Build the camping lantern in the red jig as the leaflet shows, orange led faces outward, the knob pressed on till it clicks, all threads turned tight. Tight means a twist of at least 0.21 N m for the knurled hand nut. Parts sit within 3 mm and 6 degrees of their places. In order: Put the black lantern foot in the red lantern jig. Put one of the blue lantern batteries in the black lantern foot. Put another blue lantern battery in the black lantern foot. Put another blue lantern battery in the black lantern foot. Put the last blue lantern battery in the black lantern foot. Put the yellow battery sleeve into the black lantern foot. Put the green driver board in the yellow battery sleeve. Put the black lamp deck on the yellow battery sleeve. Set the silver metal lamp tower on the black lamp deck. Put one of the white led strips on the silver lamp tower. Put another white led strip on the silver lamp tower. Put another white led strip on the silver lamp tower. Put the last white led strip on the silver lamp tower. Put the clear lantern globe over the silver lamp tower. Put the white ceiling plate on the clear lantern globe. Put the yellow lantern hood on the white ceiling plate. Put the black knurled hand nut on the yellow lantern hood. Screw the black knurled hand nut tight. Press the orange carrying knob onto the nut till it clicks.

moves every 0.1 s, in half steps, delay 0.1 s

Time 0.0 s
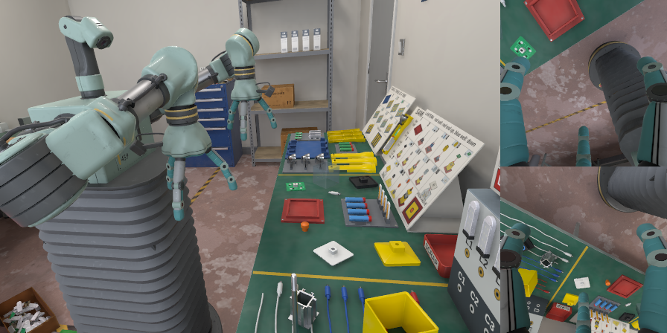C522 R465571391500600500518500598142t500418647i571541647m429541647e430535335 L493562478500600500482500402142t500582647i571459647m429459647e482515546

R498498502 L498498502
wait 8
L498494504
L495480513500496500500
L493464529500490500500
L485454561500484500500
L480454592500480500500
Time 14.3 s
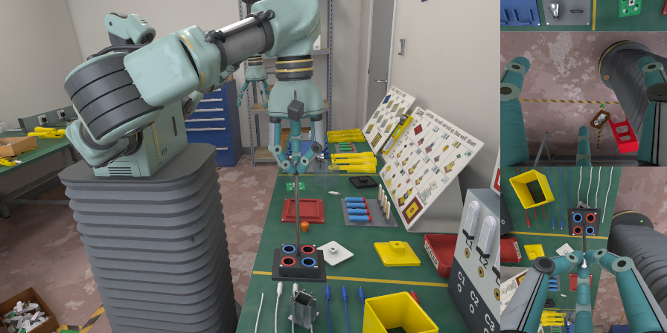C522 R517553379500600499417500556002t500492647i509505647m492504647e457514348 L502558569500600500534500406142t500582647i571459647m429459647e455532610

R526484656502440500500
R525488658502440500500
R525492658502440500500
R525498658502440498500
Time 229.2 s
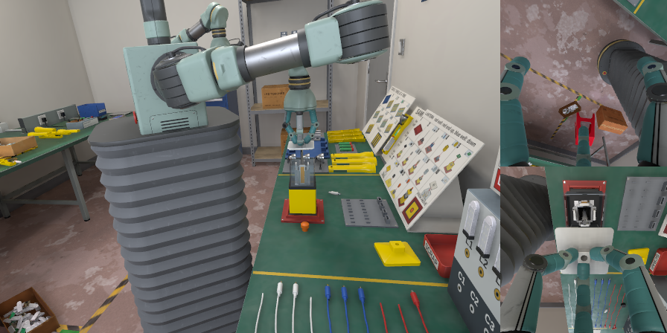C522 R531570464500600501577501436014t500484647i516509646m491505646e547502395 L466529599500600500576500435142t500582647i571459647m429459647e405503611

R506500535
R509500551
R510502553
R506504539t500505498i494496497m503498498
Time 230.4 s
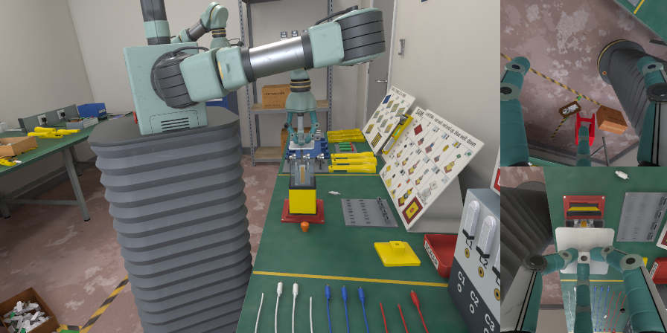C522 R533573474500600501577501436015t500484647i516509646m490505646e549504406 L466529599500600500576500435142t500582647i571459647m429459647e405503611

hold
hold
R498498498500500500500
R498508498
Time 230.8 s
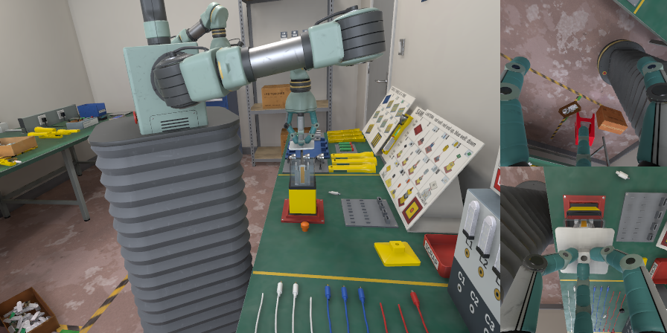C522 R533573474500600501577501436015t500484647i516509646m490505646e549504406 L466529599500600500576500435142t500582647i571459647m429459647e405503611

R498524498
R496544498
R496554498
R498554498
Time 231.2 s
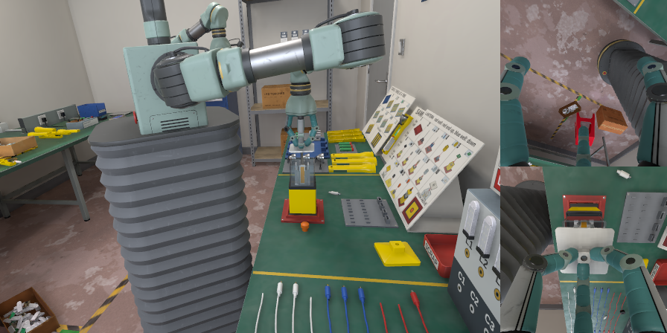C522 R533576474500600501577501436015t500484647i516509646m490505646e550506406 L466529599500600500576500435142t500582647i571459647m429459647e405503611

R498542496
R498530496
R498522496
R498514498
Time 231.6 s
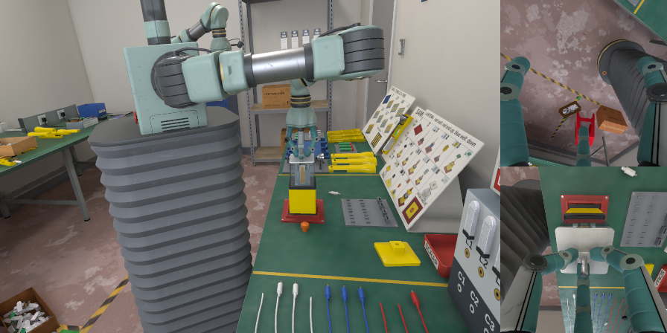C522 R533584474500600501577501436015t500484647i516509646m490505646e551511407 L466529599500600500576500435142t500582647i571459647m429459647e405503611

R498508498m504499498
hold
Ri493494497m505498498
Rt500506497m505497497
Rt500507497i492493496m506496497
R498498498
Rm506497497
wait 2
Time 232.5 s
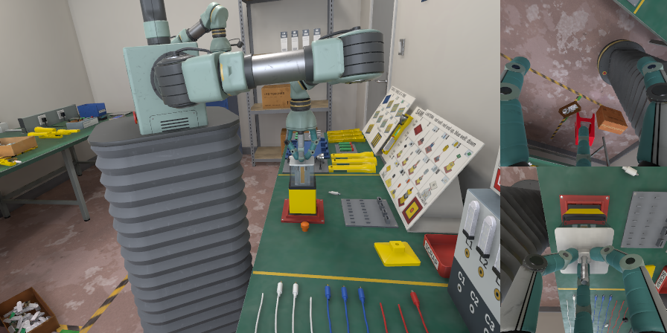C522 R533586474500600501577501436014t500484646i516509646m490505646e551512407 L466529599500600500576500435142t500582647i571459647m429459647e406503611

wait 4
Ri493494496m505497497
Rt500503499i496497499m503498499
Rt500499500i501500500m499500500
Rt500498500i501501500m499501500
Rt500497500i503501500m497502500
Rt500496500i503502500m497502500
Ri504502500m496502500
Rt500497500i504502500
hold
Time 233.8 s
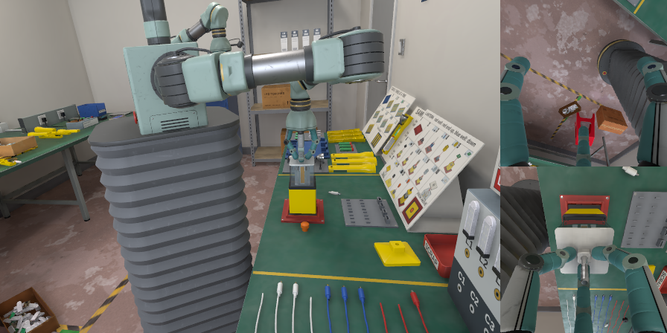C522 R533586474500600501577501436022t500480647i519511646m487508646e551512407 L466529599500600500576500435142t500582647i571459647m429459647e405503611

Ri503501500
hold
hold
R498474496i500500501
R500448496t500495500i503502500m493504500
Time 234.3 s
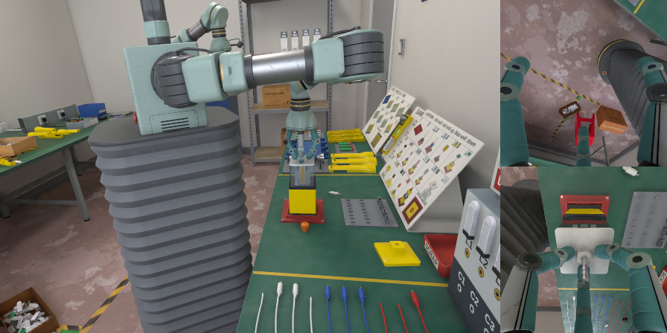C522 R532586474500600501577501436027t500478646i522512646m485508646e551512407 L466529599500600500576500435142t500582647i571459647m429459647e405503611

R503412492500504500500m492505500
R512398481500506500500t500497500i501501500
R540418446500514500500t500496500i502502500m493504500
R570454409500520500500
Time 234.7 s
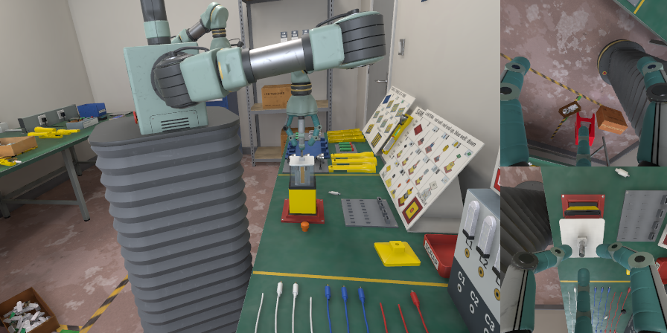C522 R533575473500600501576501435036t500474646i524514646m479512646e550505405 L466529599500600500576500435142t500582647i571459647m429459647e405503611

R591494381500522500500t500497500
R600520372500522500500
R600536372500520500500
R598546376498520500500
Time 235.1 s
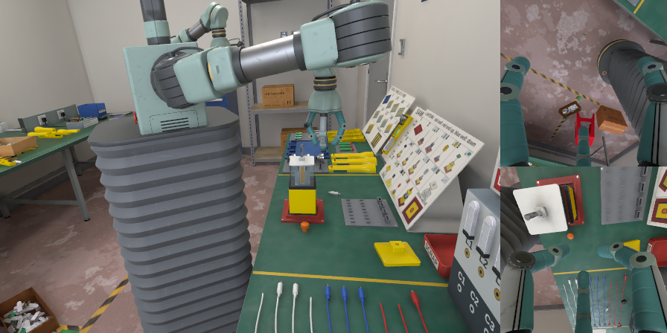C522 R549572455500600501567501426043t500470647i526515646m474515646e544503386 L466528599500600500576500435142t500582647i571459647m429459647e406503611

R595556377498518500500
R593564381498518500500
R591574383498518500500
R586584388498518498500
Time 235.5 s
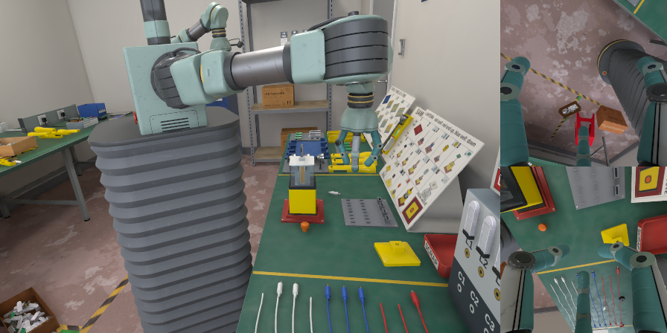C522 R565581435499600501559501419043t500470647i526515646m474515646e538508372 L466529599500600500576500435142t500582647i571459647m429459647e405503611

R581598396498518498500
R572610407498516498500
R556620426500516498500
R540620446500514498500
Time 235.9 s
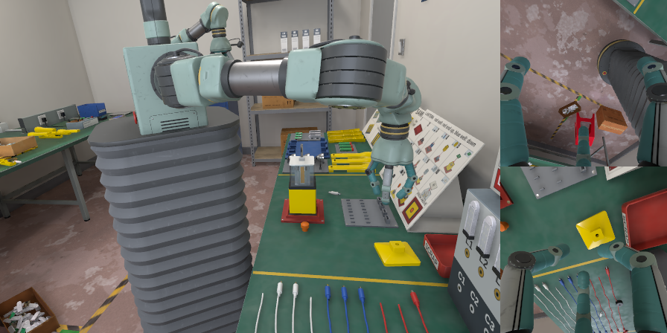C522 R579598418499600500550501414043t500470647i526515646m474515646e535516367 L467528599500600500576500435142t500582647i571459647m429459647e405503611

R523602468
R512576483
R503542494500502498500
hold
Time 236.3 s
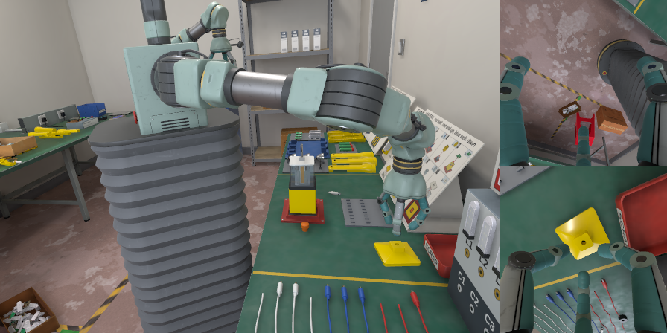C522 R584615412499600500546500411043t500470647i526515646m474515646e536526369 L467528599500600500576500435142t500582647i571459647m429459647e405503611

hold
R498498500
hold
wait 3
R498496502
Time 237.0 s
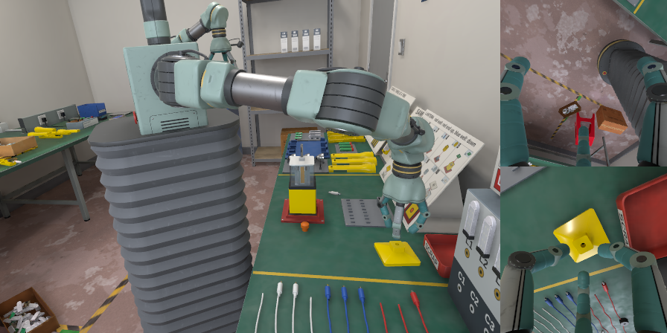C522 R584616412500600500545500411043t500470647i526515646m474515646e536527369 L467528599500600500576500435142t500582647i571459647m429459647e405503611

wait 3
R498498500
hold
hold
R498514500
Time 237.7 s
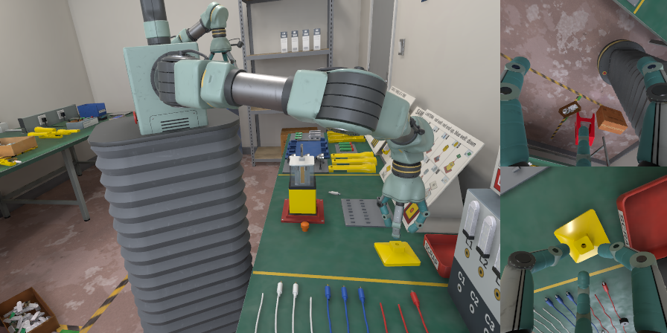C522 R584616413500600500546500411043t500470647i526515646m474515646e536527370 L467528599500600500576500435142t500582647i571459647m429459647e405503611

R500532500
R500548498
R500554498
R498548498498500500500
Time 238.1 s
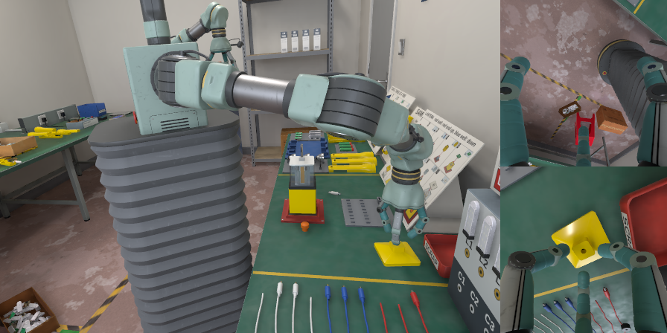C522 R584622413500600500545500411043t500470647i526515646m474515646e537529371 L466528599500600500576500435142t500582647i571459647m429459647e405503611

R498538500
R498522498
hold
hold
